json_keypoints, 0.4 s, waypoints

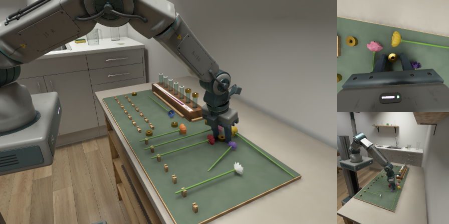R 694 -106 848, 26 10 -96, 37 -93 0, 41. Base. Camera 312 -679 1273, 28 85 -44, 95 -33 -2
{"arm": {"points": [663.5, -118.5, 963.2, 683.0, -77.8, 848.0, 705.5, -134.3, 847.9]}, "base": [0.0, 0.0, 0.000]}

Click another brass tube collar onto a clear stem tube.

{"arm": {"points": [663.3, -118.4, 963.2, 690.1, -96.3, 847.9, 697.8, -115.6, 847.9]}, "base": [-0.1, 0.0, 0.000]}
